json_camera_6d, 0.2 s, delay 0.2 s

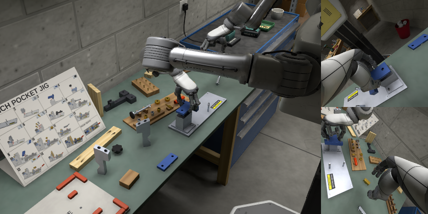R 257 -251 1611, 0 81 59, -100 2 -2, 51, tips 13 17 134, 25 85 136, 7 85 135, -11 44 71. L 108 -4 1435, 3 79 61, -78 -37 51, 35, tips 15 -27 133, 26 -79 135, 7 -78 134, -11 -47 60. Base. Camera 1806, 0 -81 -59
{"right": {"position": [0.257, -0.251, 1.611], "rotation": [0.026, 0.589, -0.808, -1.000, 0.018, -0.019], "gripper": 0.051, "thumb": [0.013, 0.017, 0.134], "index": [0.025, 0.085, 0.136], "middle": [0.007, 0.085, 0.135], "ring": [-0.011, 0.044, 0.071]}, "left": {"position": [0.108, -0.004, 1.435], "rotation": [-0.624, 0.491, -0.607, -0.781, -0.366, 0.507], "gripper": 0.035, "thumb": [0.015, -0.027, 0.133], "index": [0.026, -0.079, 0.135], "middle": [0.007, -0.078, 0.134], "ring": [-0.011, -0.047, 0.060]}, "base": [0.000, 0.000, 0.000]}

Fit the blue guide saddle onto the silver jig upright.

{"right": {"position": [0.257, -0.251, 1.611], "rotation": [0.026, 0.589, -0.808, -1.000, 0.018, -0.019], "gripper": 0.051, "thumb": [0.013, 0.016, 0.134], "index": [0.025, 0.085, 0.136], "middle": [0.007, 0.085, 0.135], "ring": [-0.011, 0.044, 0.071]}, "left": {"position": [0.108, 0.007, 1.443], "rotation": [-0.625, 0.491, -0.607, -0.780, -0.366, 0.507], "gripper": 0.020, "thumb": [0.015, -0.044, 0.128], "index": [0.025, -0.068, 0.133], "middle": [0.007, -0.071, 0.132], "ring": [-0.011, -0.047, 0.060]}, "base": [0.000, 0.000, 0.000]}
